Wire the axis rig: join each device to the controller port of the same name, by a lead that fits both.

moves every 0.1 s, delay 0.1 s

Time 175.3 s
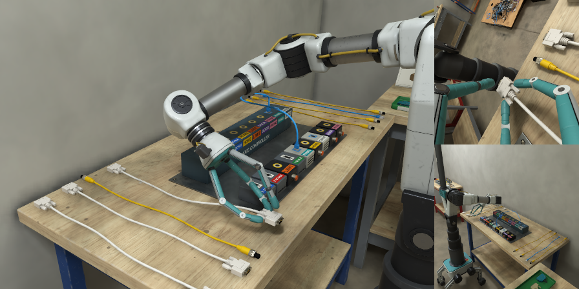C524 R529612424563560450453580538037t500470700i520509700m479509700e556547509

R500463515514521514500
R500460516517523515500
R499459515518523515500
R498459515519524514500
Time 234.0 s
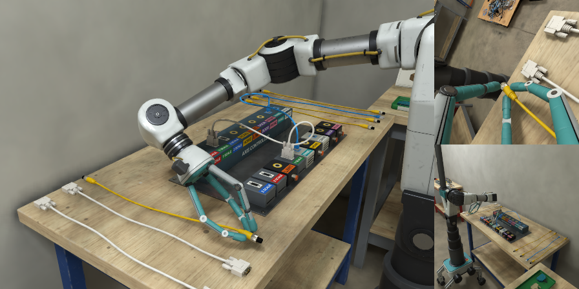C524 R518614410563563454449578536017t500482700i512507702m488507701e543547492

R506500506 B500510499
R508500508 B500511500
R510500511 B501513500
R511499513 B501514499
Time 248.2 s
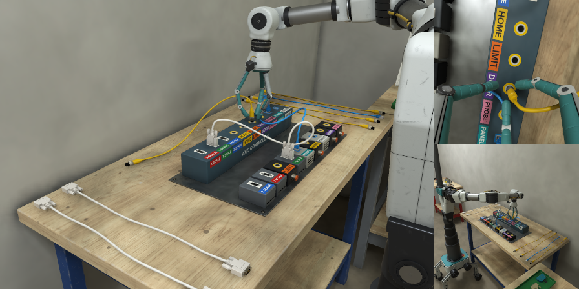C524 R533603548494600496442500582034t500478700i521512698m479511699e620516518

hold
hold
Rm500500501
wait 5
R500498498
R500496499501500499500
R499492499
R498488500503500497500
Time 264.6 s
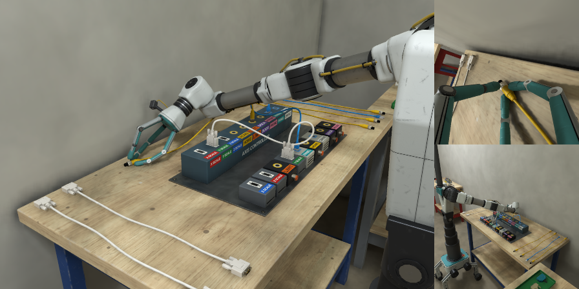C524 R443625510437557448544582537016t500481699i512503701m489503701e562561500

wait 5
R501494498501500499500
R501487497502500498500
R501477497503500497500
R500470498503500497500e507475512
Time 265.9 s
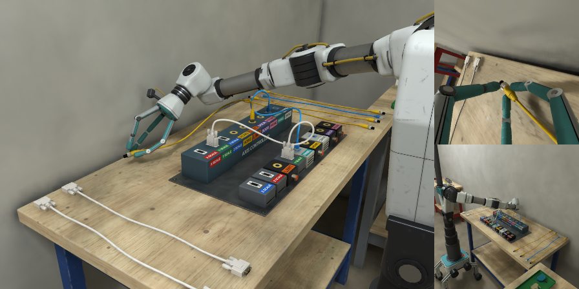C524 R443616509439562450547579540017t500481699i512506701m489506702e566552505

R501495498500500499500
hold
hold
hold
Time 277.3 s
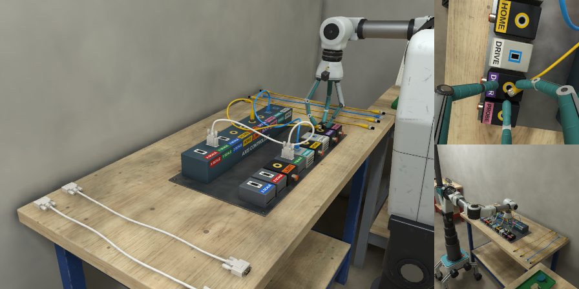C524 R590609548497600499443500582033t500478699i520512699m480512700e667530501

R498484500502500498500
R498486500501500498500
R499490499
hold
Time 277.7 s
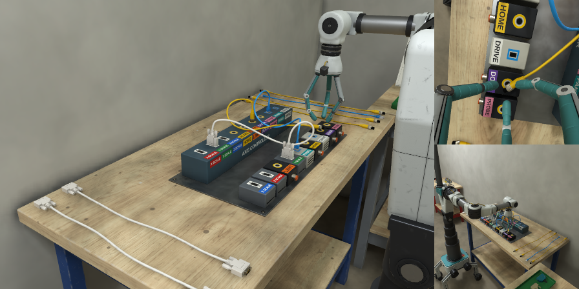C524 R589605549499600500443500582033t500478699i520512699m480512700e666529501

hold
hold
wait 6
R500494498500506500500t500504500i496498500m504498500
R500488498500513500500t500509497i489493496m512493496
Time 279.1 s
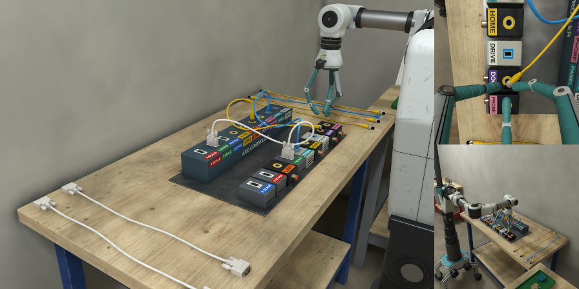C524 R589600549500600500461500592021t500482699i515508698m486508698e665529502

R495488498499550500500
R495493498499551500500t500491503
R494495499499551500500i503502501
R495497499499551500500
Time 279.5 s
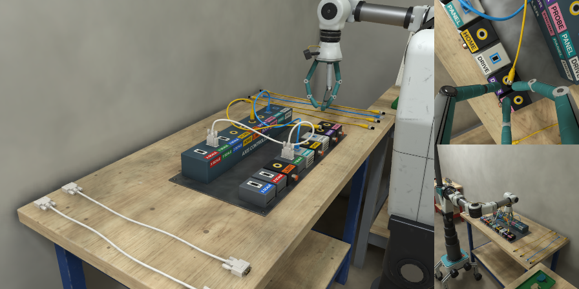C524 R588595548500600499505501600021t500482699i515508699m485508699e664528503

R495497499499551500500
R495497499499551501500
R495497500500551501500
R496497500500551501500
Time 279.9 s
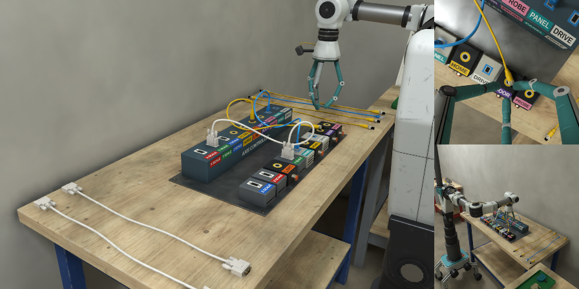C524 R586595549499600498562502579024t500481700i516509699m484509699e663527503

R496497500500551501500
R496496500500551501500
R497497500500551501500
R497497500500552501500
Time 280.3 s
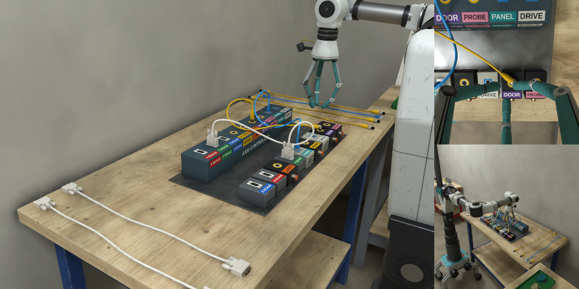C524 R584594549497600499594503535024t500481700i516509699m484509699e663527504

R498497500500552501500e501503498
R498497499500552501500
R498497499500551501500
R498496499501551501500
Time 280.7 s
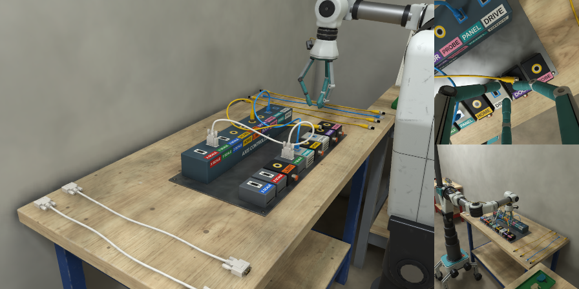C524 R583594550496600501598504480024t500481700i516509699m484509699e663527503

R498497499501551501500
R499497499501551501500
R499497499501551501500
R499497499501551501500
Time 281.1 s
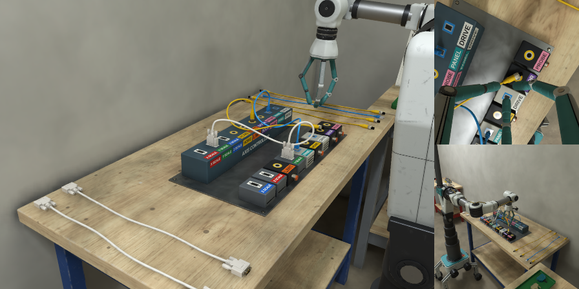C524 R583593550496600504573505432024t500481700i516509699m484509699e663527503

R499497498501551501500
R499497498501551501500
R498496498501551500500
R499497498501551500500
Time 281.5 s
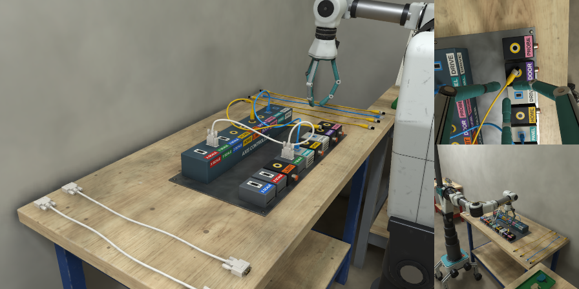C524 R582593550498600506527507404024t500481700i516509699m484509699e663527504

R499497497501551500500
R499497497501552500500
R498497496501551500500
R497498496502551499500
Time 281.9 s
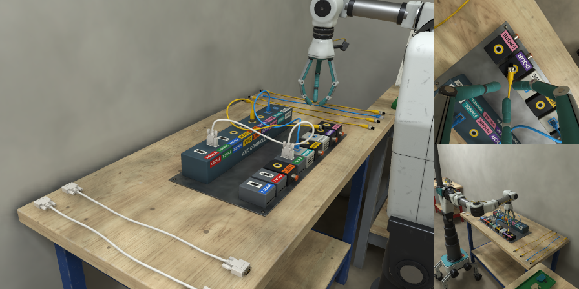C524 R582592550502600507473507404024t500481700i516509699m484509699e661526505

R494502495506548495500e483493510
R490506494511544489500
R483512491516538481500
R478519490519534473500
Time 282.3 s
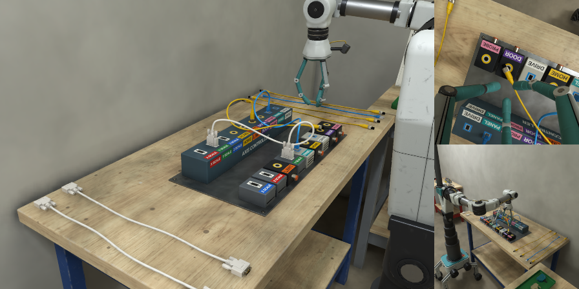C524 R581593549510599509429514431024t500481700i516509699m484509699e656525508

R474523491520530468500
R474525492518527466500
R478521494515522471500e405486518
R484516495510516477500
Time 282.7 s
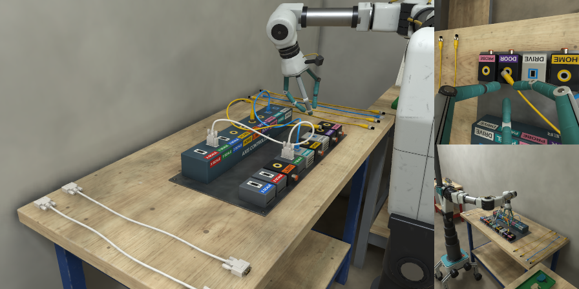C524 R577599548544588518420548464024t500481700i516509699m484509699e631524517

R492507497507510486500
hold
R500500499
hold
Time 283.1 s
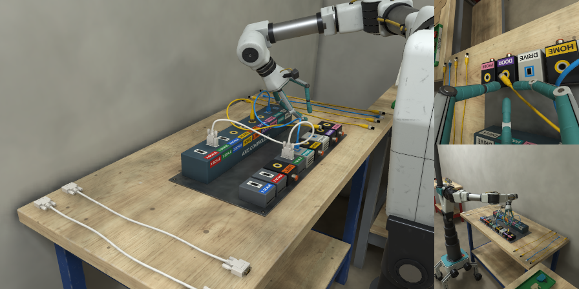C524 R574602547564575518428566480024t500481700i516509699m484509699e612521519

hold
hold
R505501499
R510504501
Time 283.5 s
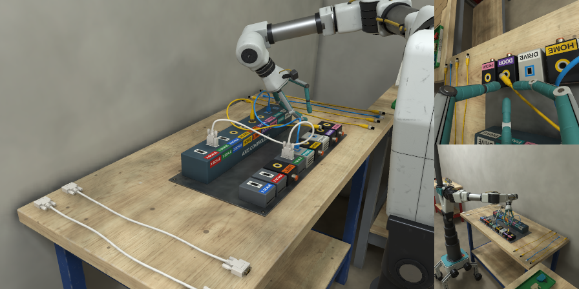C524 R574603547564575518428567481024t500481700i516509699m484509699e611521519

R518508503e510493500
R523511505e514493500
R523513505500501501500
R520516504
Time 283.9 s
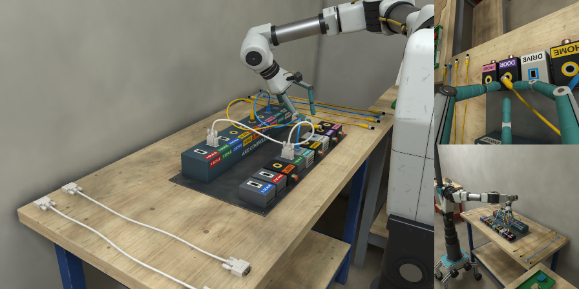C524 R578605548564575518428566481024t500481700i516509699m484509699e614519519

R515516503
R511515502
R507511501
R505508500
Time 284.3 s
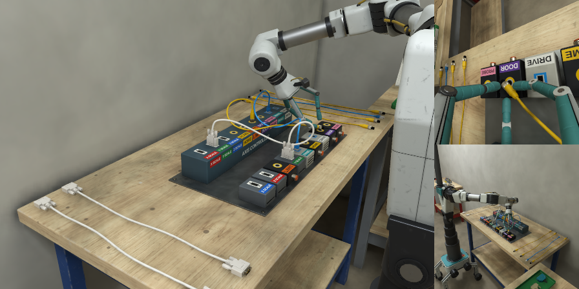C524 R583610550564575517427566481024t500481700i516509699m484509699e618520519

hold
hold
hold
hold
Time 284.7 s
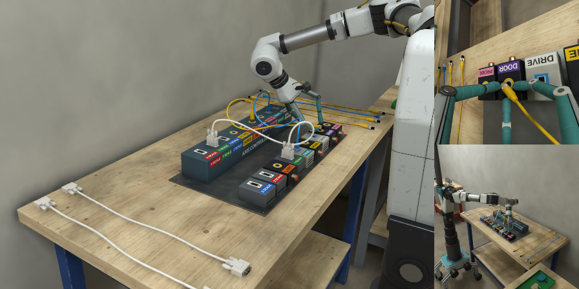C524 R584613550564575517427566481024t500481700i516509699m484509699e618521519

Ri487492499m513493499
hold
Ri489494498m511494498
Ri482494495m517493495
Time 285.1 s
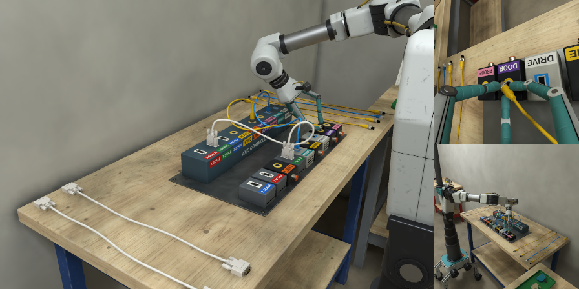C524 R584613550564575517427566481016t500481700i512503700m489504701e618521519

Ri477495492m523493492
Ri474496490m526494490
Ri471500490m528498490
Ri470502490m530501490
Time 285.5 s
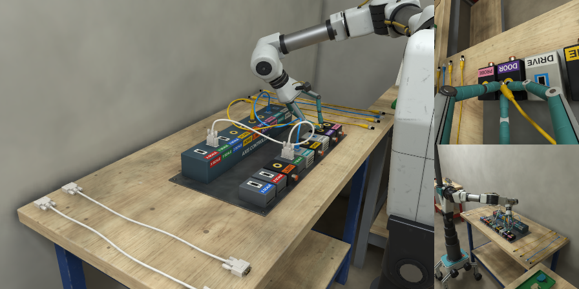C524 R584613550564575517427566481014t500481700i511502700m489502700e618521519

Ri470503489m531503489
hold
hold
hold
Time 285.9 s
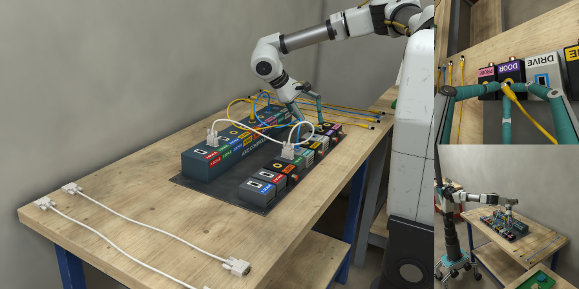C524 R585613550564575517427566481017t500481700i511507701m490507701e618521519

R500492498499500503500
R501486498498499506500
R502480499498500508500
R503479499498500508500
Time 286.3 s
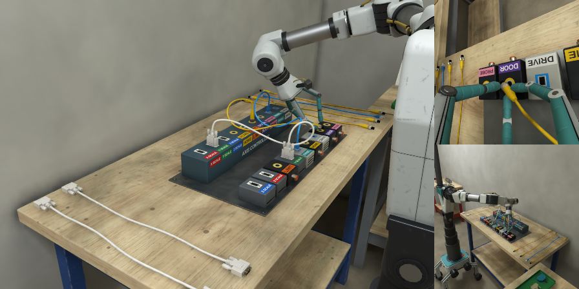C524 R584611550562577517426564480017t500481700i511508701m490508701e620521519

R502484499498500506500
R501490498
hold
hold
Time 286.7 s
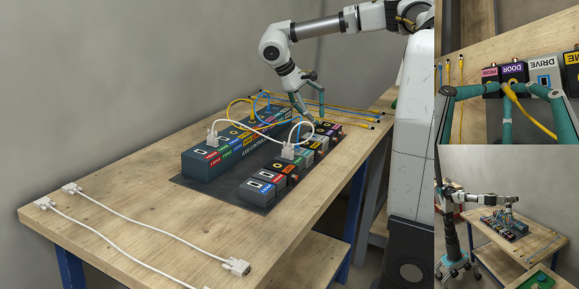C524 R585607550556582515421558479017t500481700i511508701m490508701e627520518

hold
hold
R502497499500499504500
R504496499498498508500
R508494500496497516500
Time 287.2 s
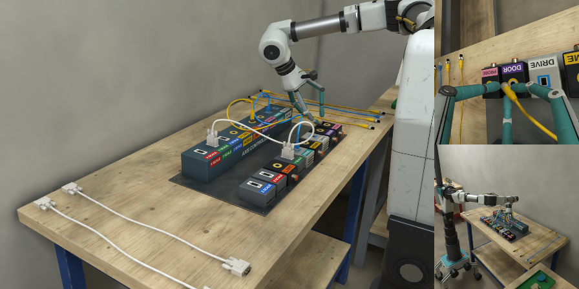C524 R585606550555582515421557478017t500481700i511508701m490508701e627519518

R511493499494496522500
R514492500492495527500
R515491500491494530500
R515491501490493531500
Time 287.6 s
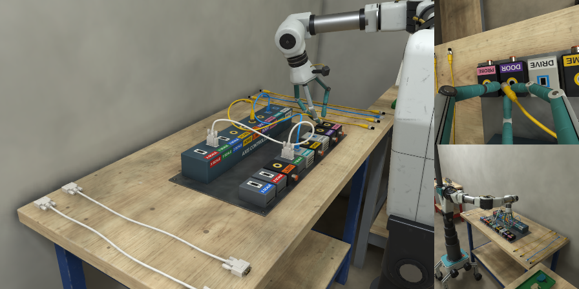C524 R586606550537592512412539473017t500481700i511508701m490508701e643522514

R514492501490493531500
R514493502490493531500
R514494502489494531500
R514496502489494531500e539522469
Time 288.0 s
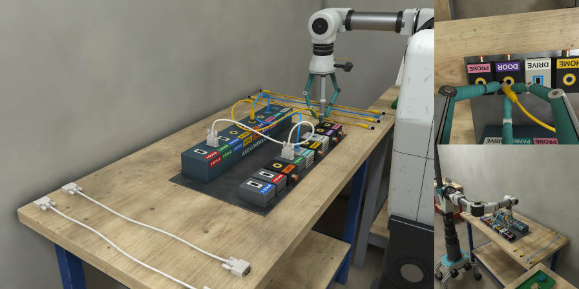C524 R588604550505600502407505463017t500481700i511508701m490508701e663528504

R513498502488495531500e532523472
R510503502488496531500
R508506501488498529500
R506507501490499524500
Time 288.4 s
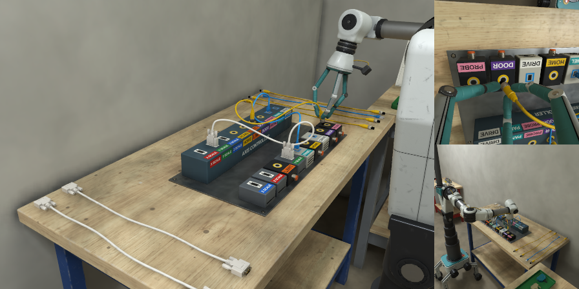C524 R590603550472595489414470460017t500481700i511508701m490508701e674534495

R505506501493500518500
R503503500496500511500
hold
hold
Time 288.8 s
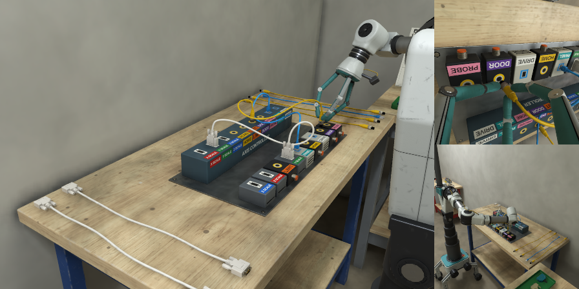C524 R590605550452585480423448463017t500481700i511508701m490508701e677538491

hold
hold
R500501499499500502500
R501504500499500503500
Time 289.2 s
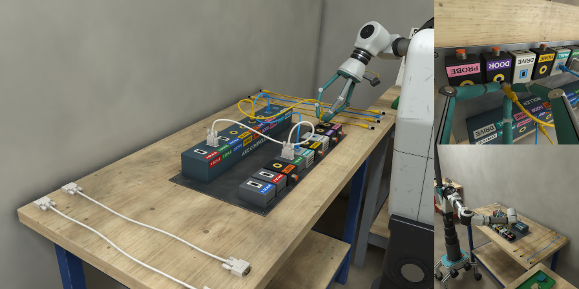C524 R590605550450584479424446463017t500481700i511508701m490508701e678538491

R501506500499500503500
R501506499499500502500
hold
R500501498
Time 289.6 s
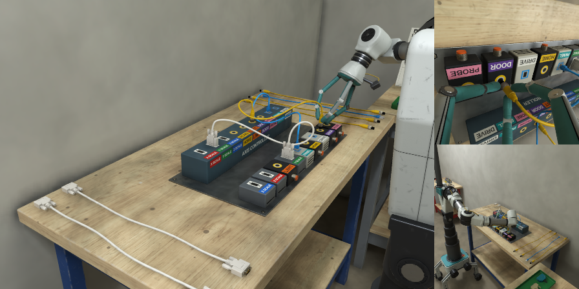C524 R590607550448583478426444464017t500481700i511508701m490508701e677538491

hold
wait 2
R500500498
R501502498
R501503498
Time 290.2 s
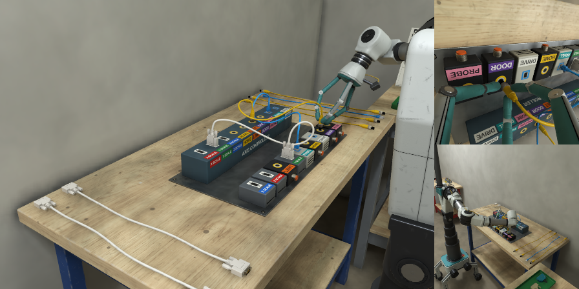C524 R590608550448582478426444464017t500481700i511508701m490508701e677538491

R501503498
hold
hold
hold
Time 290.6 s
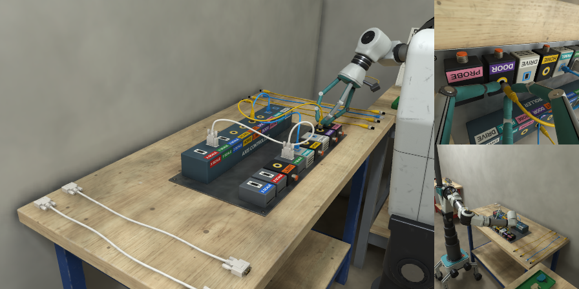C524 R591609550448582478426443464018t500481700i511509701m490509701e677538491

R500501499
R500502499
R500503499501500497500
R500503498503500494500
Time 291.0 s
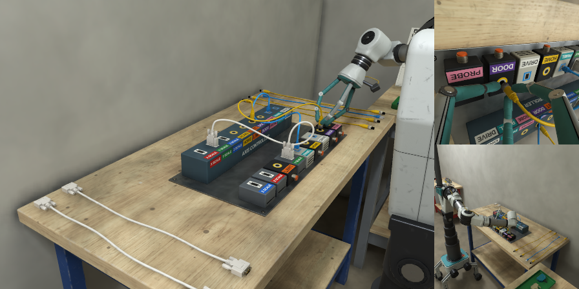C524 R590609550448582478426443464019t500481700i511510701m490509701e677538491

R500501497505500488500
R499500497508501483500
R498499496509501479500
R496498496510501478500
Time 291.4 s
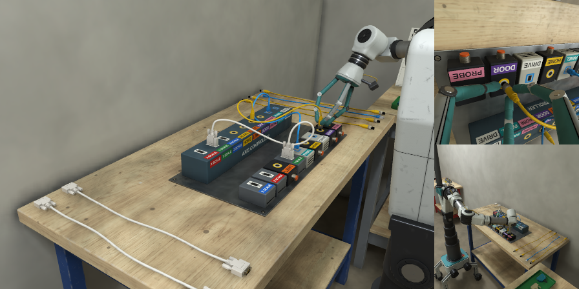C524 R591610551453586481422449462020t500481700i511512701m490511701e677537492

R496499497510501477500
R496499497511501477500
R496499497511500477500
R496500497510500478500
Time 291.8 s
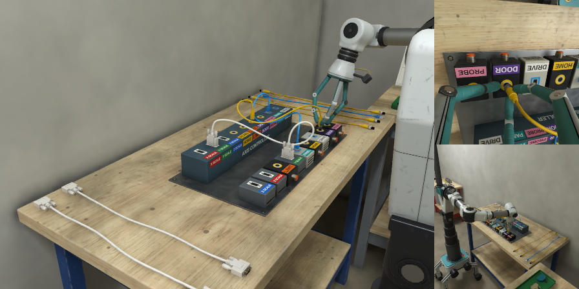C524 R591609550476597492412475459021t500481700i511513701m489512701e673533495

R497502498508501482500
R499504499506501487500
hold
hold
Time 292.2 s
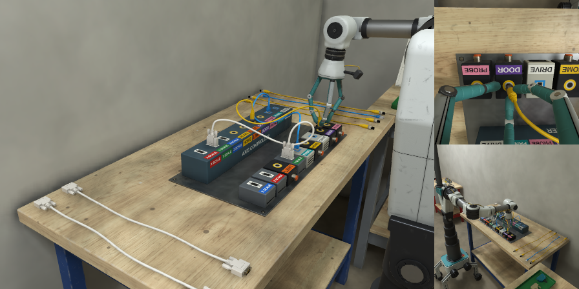C524 R590609550495600501409496458021t500481700i511513701m490512701e668530500

hold
hold
R504504500499500501500
R505505500497500505500
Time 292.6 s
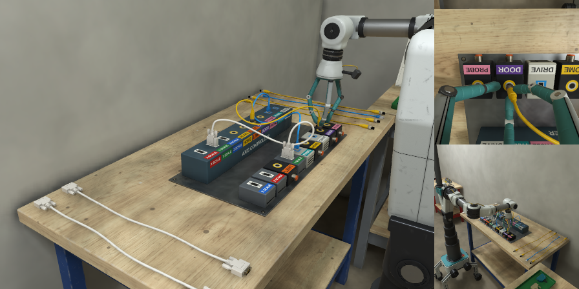C524 R590609550497600502409499458021t500481700i511513701m490512701e667529501

R507505501496500509500e512508490
R508505502495500511500e514510488
R507505501495500512500
R506505501495500510500
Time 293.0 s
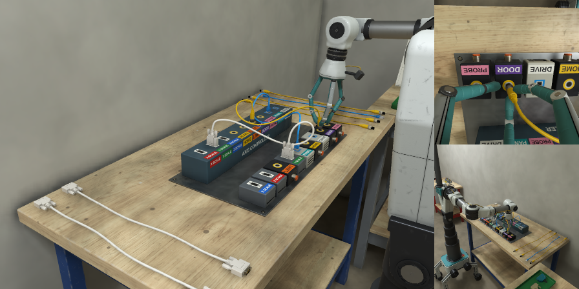C524 R590609550489599498410490458021t500481700i511513701m489512701e670531498

R505504500496500507500
hold
hold
hold
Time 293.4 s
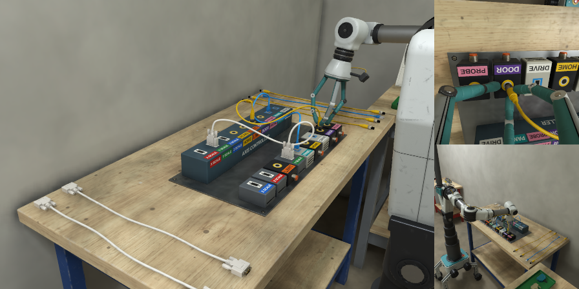C524 R590609550480598493412479458022t500481700i510513701m489512701e672533496

hold
Ri478493492m522493492
Ri492498498m508498498
Ri501500500m500501500
R502503499t500498500i501501500m499501500
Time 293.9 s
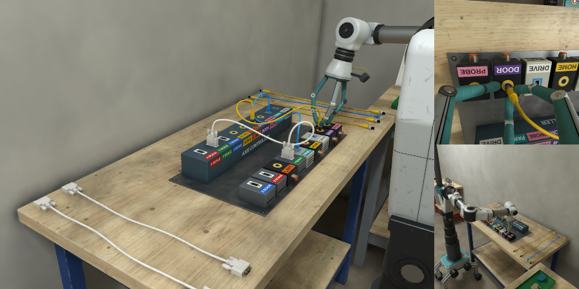C524 R591610550479598493412478458023t500481700i511514701m488512702e673533496

Rt500497500i501501500m499501500
Rt500497500i501501500m499501500
Rt500495500i506502499m495502499
Ri508500499m493501499
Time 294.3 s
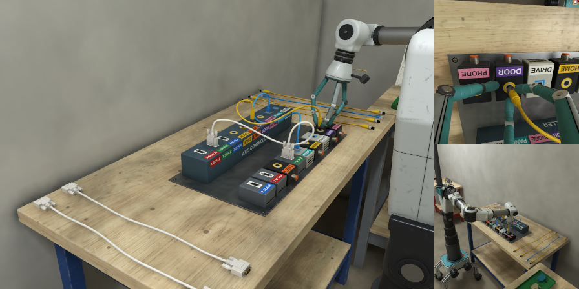C524 R591611551480598493411479459028t500478700i513515701m486514702e673533496

Rt500499500i506498499m494499498
Rt500502500i502497499m498498499
Ri500497499m500498499
hold
Ri500499500
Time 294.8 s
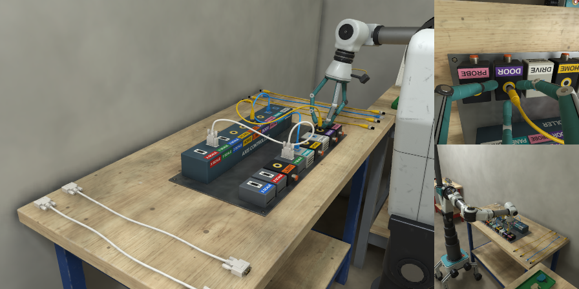C524 R591611551480598493411479459034t500477700i520512699m480512700e673533496

Rm500499500
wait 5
R499496498501500498500
R498494498502500496500
R496490497503500493500
R495488496503500490500
R494486495504500489500
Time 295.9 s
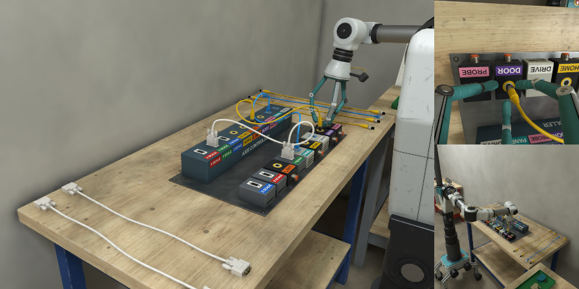C524 R591610551483598495411483458033t500477700i520512699m480511700e672532497

R493486496504500488500
R494488497504500490500
R495489497503500492500
R497493497502500494500
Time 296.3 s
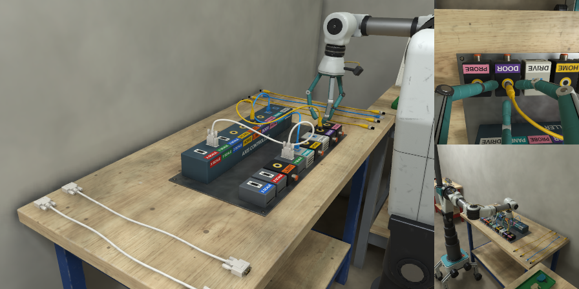C524 R590606550495600499410495458033t500477700i520512699m480511700e667530500

R499495498501500497500
hold
hold
hold
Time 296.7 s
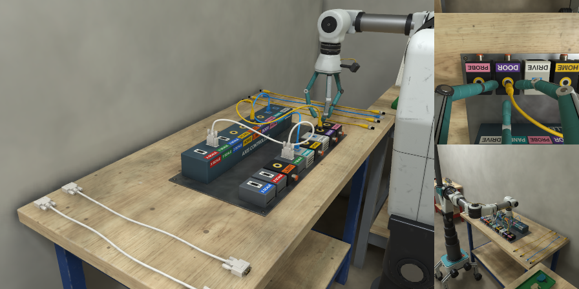C524 R589604550500600500409500458033t500477700i520512699m480511700e665529502

R499499498t500506500i495497500m505497500
R497500497t500512500i491494500m510494500
R496500496t500512500i490494500m511494500
R495500496t500506498i493496498m507496498
Rt500517493i478488490m522488490
